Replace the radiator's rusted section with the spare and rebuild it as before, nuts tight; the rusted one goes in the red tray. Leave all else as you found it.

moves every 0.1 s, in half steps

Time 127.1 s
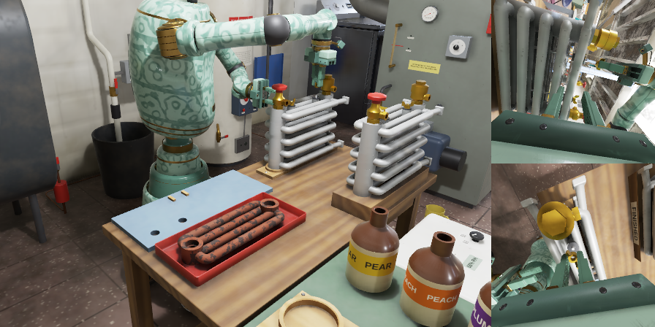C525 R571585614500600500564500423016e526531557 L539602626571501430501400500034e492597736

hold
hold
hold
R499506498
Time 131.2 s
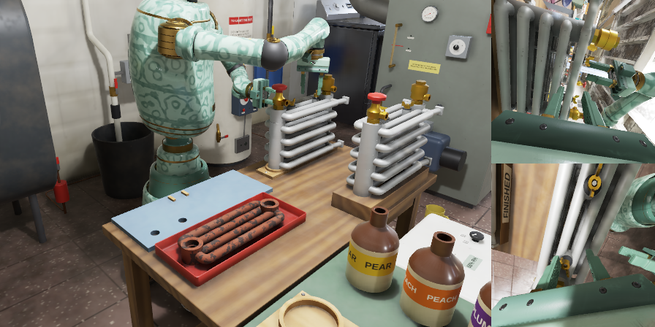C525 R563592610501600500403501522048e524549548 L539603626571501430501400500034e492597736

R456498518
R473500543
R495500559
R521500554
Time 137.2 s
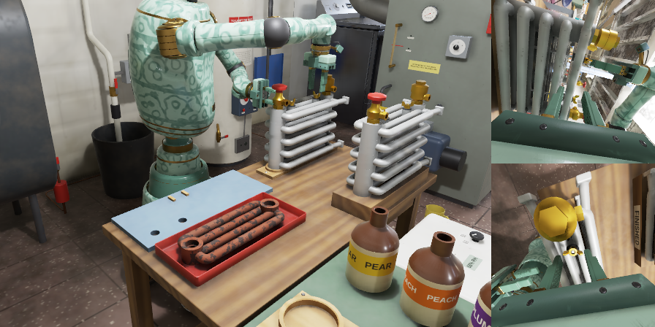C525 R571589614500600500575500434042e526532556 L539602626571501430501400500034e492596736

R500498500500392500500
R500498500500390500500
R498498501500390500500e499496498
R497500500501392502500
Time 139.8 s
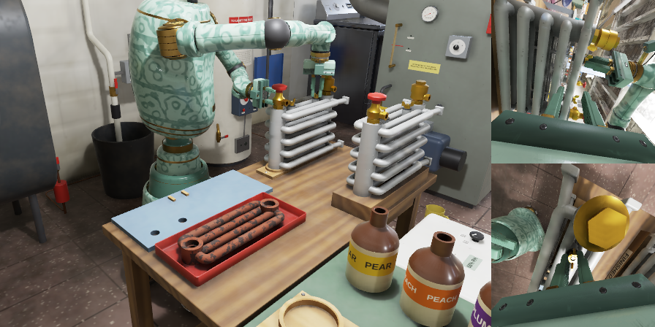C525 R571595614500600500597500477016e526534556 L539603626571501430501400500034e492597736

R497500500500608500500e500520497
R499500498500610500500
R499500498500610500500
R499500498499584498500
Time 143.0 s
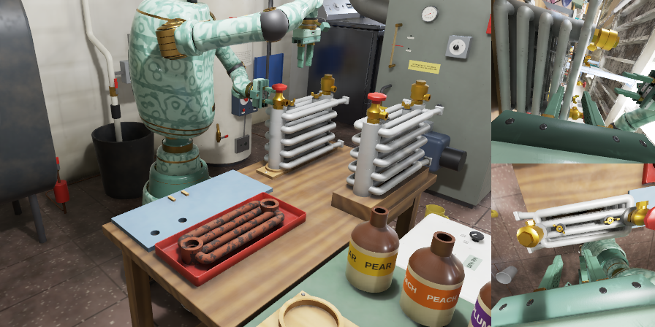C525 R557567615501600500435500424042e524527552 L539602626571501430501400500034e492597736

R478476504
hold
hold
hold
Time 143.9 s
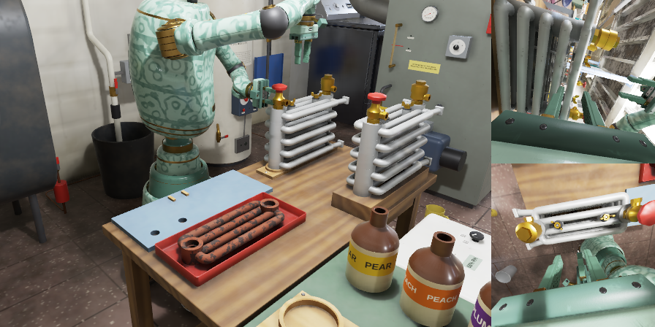C525 R555565616500600500435500424042e524525552 L539602626571501430501400500034e492597736

done
